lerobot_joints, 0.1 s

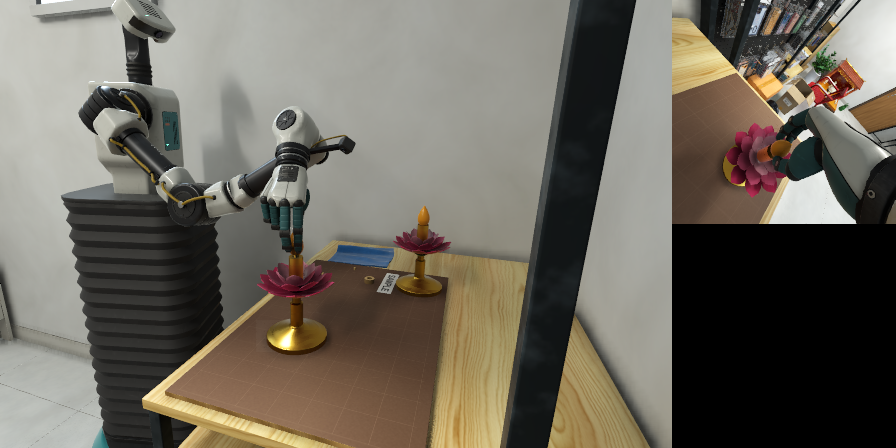R joints 46 16 76 -27 -112 66, 525 -456 202, 0 -1 -100, 1 -100 1, 22, tips 14 28 124, 24 65 125, 6 65 125, -10 42 56, -22 42 51. Torso joints 387. Base. Camera 645 -1087 407, -7 96 -26, 100 8 1
{"j1.pos": 46.3, "j2.pos": 16.3, "j3.pos": 76.4, "j4.pos": -27.4, "j5.pos": -112.3, "j6.pos": 65.8, "grip.pos": 23, "thumb_x.pos": 13.9, "thumb_y.pos": 28.1, "thumb_z.pos": 124.0, "index_x.pos": 23.8, "index_y.pos": 65.4, "index_z.pos": 125.2, "middle_x.pos": 5.9, "middle_y.pos": 64.7, "middle_z.pos": 125.0, "ring_x.pos": -9.9, "ring_y.pos": 42.1, "ring_z.pos": 56.3, "little_x.pos": -21.6, "little_y.pos": 41.7, "little_z.pos": 51.3, "t1.pos": 387.5, "forward.pos": 0.0, "left.pos": 0.0, "turn_left.pos": 0.0}

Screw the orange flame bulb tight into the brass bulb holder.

{"j1.pos": 46.2, "j2.pos": 16.3, "j3.pos": 77.0, "j4.pos": -27.1, "j5.pos": -112.2, "j6.pos": 64.9, "grip.pos": 7, "thumb_x.pos": 15.9, "thumb_y.pos": 34.1, "thumb_z.pos": 122.0, "index_x.pos": 22.8, "index_y.pos": 62.4, "index_z.pos": 124.2, "middle_x.pos": 5.9, "middle_y.pos": 62.7, "middle_z.pos": 124.0, "ring_x.pos": -10.4, "ring_y.pos": 41.6, "ring_z.pos": 56.7, "little_x.pos": -20.9, "little_y.pos": 40.9, "little_z.pos": 52.1, "t1.pos": 387.5, "forward.pos": 0.1, "left.pos": 0.0, "turn_left.pos": 0.0}
